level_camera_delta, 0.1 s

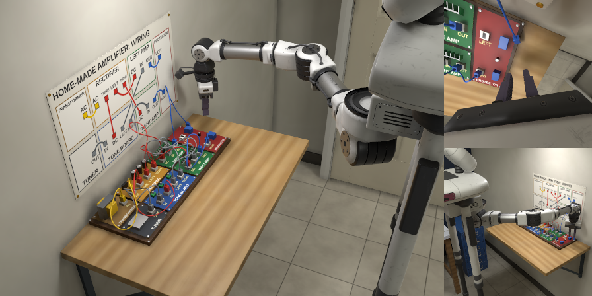R -82 862 1401, -2 100 0, -12 0 99, 23. Base. Camera 959, -2 59 81, 100 3 0

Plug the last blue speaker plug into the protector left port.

R491526512501511494500
